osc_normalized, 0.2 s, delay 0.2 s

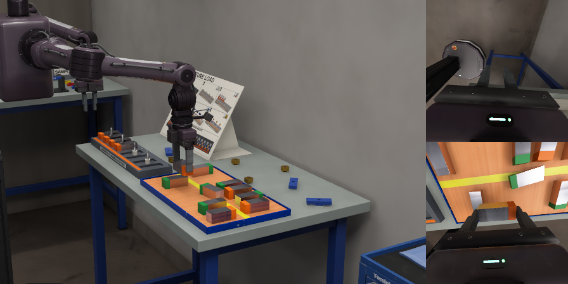R 391 -554 90, 0 0 -100, -2 -100 0, 79. L 394 319 89, 0 0 -100, 100 0 0, 29. Base. Camera -496 -2339 744, 47 84 -28, 87 -49 0

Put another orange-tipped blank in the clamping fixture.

[0.002, 0.335, 0.017, 0.004, 0.005, -0.356, -0.24, -0.002, 0.001, 0.001, 0.000, 0.000, 0.000, 0.48, 0.000, 0.000, 0.000]
